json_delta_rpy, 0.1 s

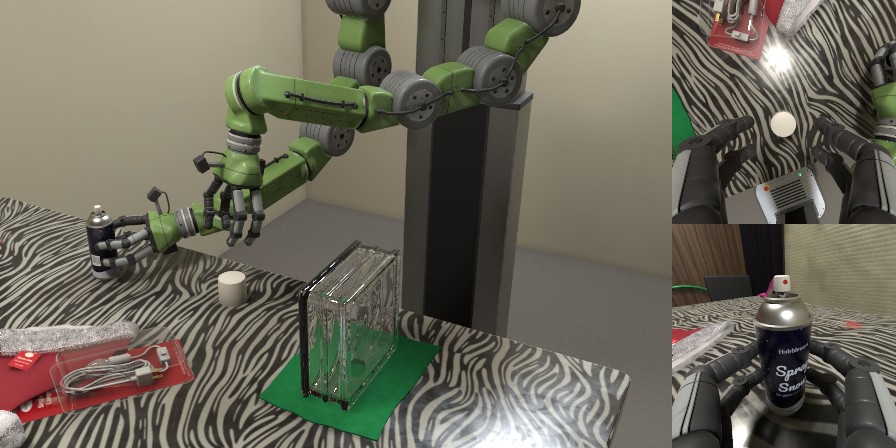R 641 -468 812, 72 -68 -17, -69 -73 0, 47, tips 19 -31 146, 18 32 146, -18 32 146, -18 -31 146. L 598 -188 894, 24 -10 -97, -40 -92 0, 66, tips 19 41 146, 18 -41 146, -18 -41 146, -18 41 146. Camera 1542 574 1471, -79 -45 -43, -49 87 -1

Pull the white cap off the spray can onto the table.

{"right": {"grip": 0.38, "thumb": {"thumb_x": 0.0, "thumb_y": -1.1, "thumb_z": 0.1}}}
